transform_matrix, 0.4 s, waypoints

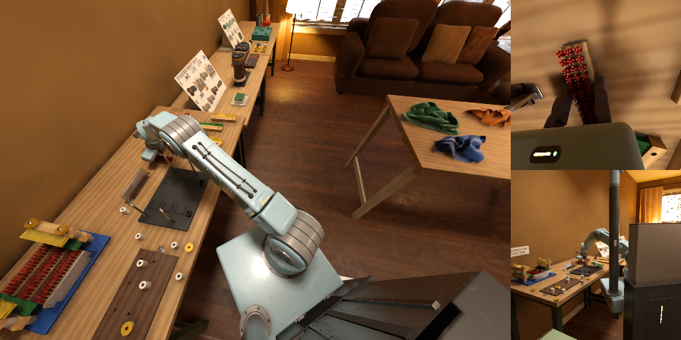R 729 321 817, 22 27 -94, 78 -63 0, 33. Camera 4 150 1465, 52 -28 -81, -47 -88 0
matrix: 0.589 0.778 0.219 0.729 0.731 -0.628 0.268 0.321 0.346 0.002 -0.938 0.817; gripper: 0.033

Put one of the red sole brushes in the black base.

matrix: 0.573 0.792 0.213 0.726 0.743 -0.611 0.272 0.322 0.346 0.002 -0.938 0.840; gripper: 0.000
